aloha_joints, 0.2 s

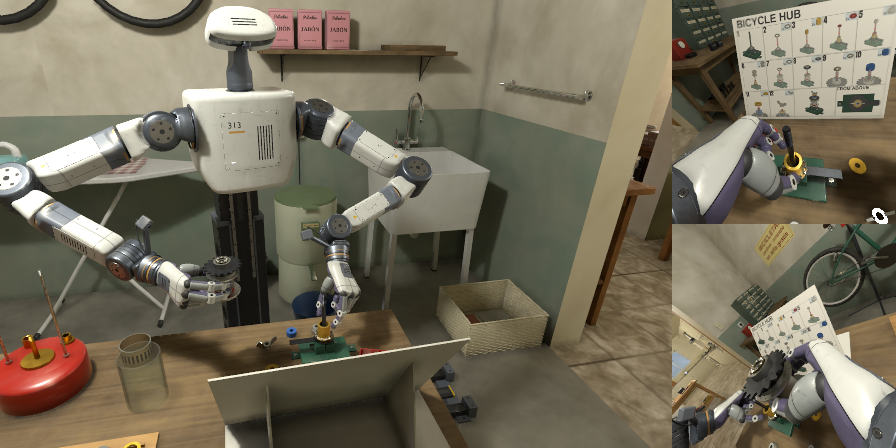R joints 7 74 -45 121 -112 -10 -108, 451 -178 998, 16 96 -22, 99 -17 -4, 32, tips 15 20 124, 24 66 125, 5 67 125, -10 43 56, -22 42 51. L joints 57 40 -95 114 12 -58 116, 498 47 861, 8 -45 -89, -98 -17 0, 25, tips 15 -19 124, 15 -75 125, 7 -43 67, -10 -41 60, -22 -40 54. Torso joints 758. Base. Camera 1230 -329 1470, -81 44 -40, 47 88 1
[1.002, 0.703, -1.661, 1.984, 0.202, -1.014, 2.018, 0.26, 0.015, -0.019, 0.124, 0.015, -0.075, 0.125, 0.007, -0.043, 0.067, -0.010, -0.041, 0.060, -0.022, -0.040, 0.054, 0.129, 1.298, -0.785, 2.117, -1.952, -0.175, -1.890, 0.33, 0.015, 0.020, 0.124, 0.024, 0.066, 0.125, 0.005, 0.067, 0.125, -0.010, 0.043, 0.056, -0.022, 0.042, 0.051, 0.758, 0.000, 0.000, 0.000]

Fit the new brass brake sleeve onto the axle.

[1.038, 0.733, -1.668, 2.026, 0.233, -1.024, 2.014, 0.28, 0.015, -0.018, 0.124, 0.015, -0.076, 0.125, 0.007, -0.044, 0.072, -0.010, -0.041, 0.062, -0.021, -0.039, 0.057, 0.128, 1.301, -0.783, 2.119, -1.949, -0.175, -1.891, 0.18, 0.020, 0.055, 0.113, 0.022, 0.051, 0.120, 0.005, 0.046, 0.115, -0.010, 0.043, 0.055, -0.021, 0.041, 0.051, 0.758, 0.000, 0.000, -0.001]
